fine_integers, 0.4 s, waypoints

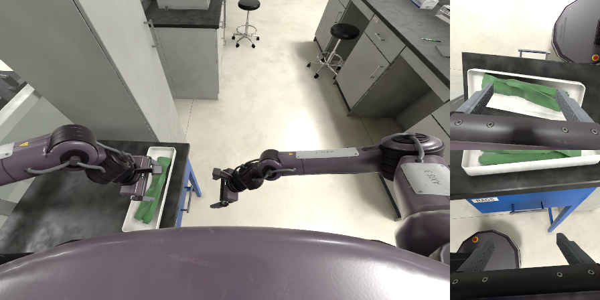R 339 41 869, 3 58 -82, 100 -5 1, 104. L 339 247 975, 20 -12 -97, -98 5 -20, 104. Base. Head 0 58. Camera 124 1 1528, 53 0 -85, 0 -100 0
33944,4091,86918,-19179,-18326,-6177,10374,33946,24662,97530,-20995,22229,-3418,10351,0,0,0,4,10106

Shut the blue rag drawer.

done
